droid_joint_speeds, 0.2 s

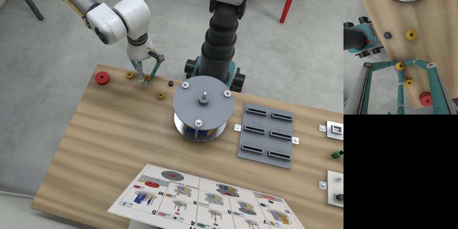R joints 85 63 -90 126 -99 86 -70, 375 -200 15, 0 0 -100, 69 -72 0, 25, tips 0 -18 200, 16 9 200, -16 9 200. Torso joints 289. Camera 782 75 738, -37 -17 -91, -35 94 -3

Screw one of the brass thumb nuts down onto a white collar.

[0.00, 0.00, 0.00, 0.00, 0.00, 0.00, 0.00, 0.95, 0.000, 0.007, -0.008, -0.014, -0.007, -0.009, 0.013, -0.008, -0.008, 0.000]
